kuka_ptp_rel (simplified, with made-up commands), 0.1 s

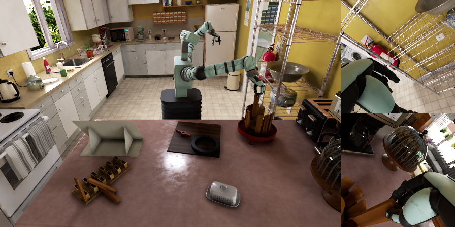R joints 98 105 -85 76 105 -98 84, 417 -646 346, 0 -1 -100, 44 -90 1, 5, tips 13 30 104, 20 49 104, 5 48 104. L joints 107 97 -50 115 149 -137 111, 359 352 457, 0 0 -100, -96 -29 0, 39, tips 13 -4 105, 13 -75 105, 5 -36 62. Torso joints 318. Base. Camera -82 -1761 879, -3 87 -50, 100 0 -5

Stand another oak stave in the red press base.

R: PTP_REL {A1 -0.46, A2 -0.21, A3 -0.47, A4 0.73, A5 -0.26, A6 -2.18, A7 5.48}
R: GRIP(0.0)
